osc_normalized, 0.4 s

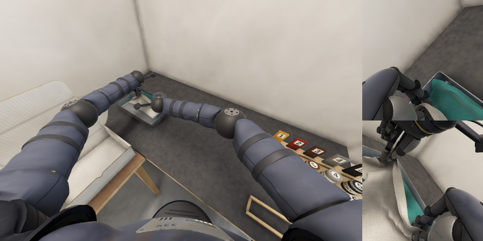R 673 197 921, 33 8 -94, 91 24 34, 0, tips 16 36 125, 24 50 126, 8 50 126, -10 43 56, -22 42 51. L 770 355 931, 11 10 -99, -73 -67 -15, 0, tips 14 -41 122, 23 -53 124, 6 -54 123, -10 -43 56, -22 -42 51. Base. Head 5 50. Camera 127 7 1436, 64 6 -77, 9 -100 0

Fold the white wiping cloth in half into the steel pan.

[0.063, -0.034, -0.085, 0.000, 0.000, 0.000, 1.00, 0.000, 0.000, 0.000, 0.000, 0.000, 0.000, 0.000, 0.000, 0.000, 0.000, 0.000, 0.000, 0.000, 0.000, 0.000, 0.083, -0.048, -0.115, 0.027, -0.040, -0.209, 1.00, 0.000, 0.000, 0.000, 0.000, 0.000, 0.000, 0.000, 0.000, 0.000, 0.000, 0.000, 0.000, 0.000, 0.000, 0.000, 0.000, 0.000, 0.000, 0.000, 0.000]
